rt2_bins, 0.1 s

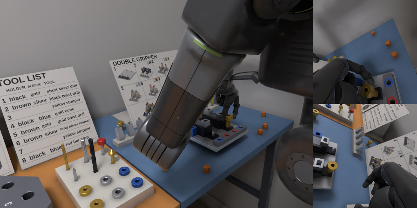R 536 -137 152, 0 0 -100, 25 97 0, 21, tips 15 22 124, 15 73 125, 6 44 74, -10 40 66, -22 39 60. L 342 -88 96, 1 0 -100, -53 85 -1, 4, tips 1 -34 124, 31 -61 125, 7 -44 70, -10 -42 62, -22 -41 56. Base. Camera -187 456 425, 84 -42 -36, -46 -88 -4

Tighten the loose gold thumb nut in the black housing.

0 128 128 128 128 128 128 199 128 128 128 128 128 128 128 128 128 128 128 128 128 128 128 128 128 128 128 128 128 228 131 130 128 126 126 128 128 128 128 128 128 128 128 128 128 128 128 128
